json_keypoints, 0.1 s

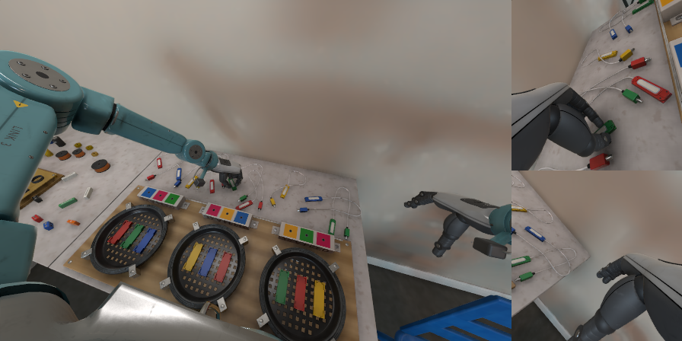R 440 -315 134, 0 0 -100, 99 17 0, 96, tips 15 -12 123, 21 106 124, 4 106 125. L 521 215 2, 0 0 -100, -63 77 0, 4, tips 16 -34 124, 16 -61 125, 6 -44 64. Base. Head 16 48. Camera 162 21 523, 64 18 -74, 27 -96 0
{"right": {"points": [440.3, -315.2, 253.6, 382.8, -325.3, 133.8, 497.0, -305.4, 133.4], "thumb": [15.1, -12.1, 123.1], "index": [21.2, 105.7, 124.2], "middle": [4.1, 106.4, 125.3]}, "left": {"points": [521.3, 215.4, 122.3, 513.4, 224.3, 2.3, 528.5, 205.9, 2.3], "thumb": [15.6, -33.6, 123.6], "index": [15.9, -61.2, 124.7], "middle": [6.2, -43.6, 64.2]}, "base": [0.0, 0.0, 0.000], "head": [0.278, 0.836]}

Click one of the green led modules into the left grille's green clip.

{"right": {"points": [440.4, -315.1, 253.6, 382.9, -325.2, 133.9, 497.2, -305.3, 133.4], "thumb": [15.0, -12.0, 123.1], "index": [21.2, 105.6, 124.3]}, "left": {"points": [521.1, 215.6, 121.1, 514.2, 223.2, 1.1, 526.9, 207.7, 1.1], "thumb": [16.4, -41.3, 121.3], "index": [17.0, -53.4, 122.6], "middle": [6.2, -44.6, 63.2]}, "base": [-0.1, 0.3, 0.000], "head": [0.275, 0.837]}
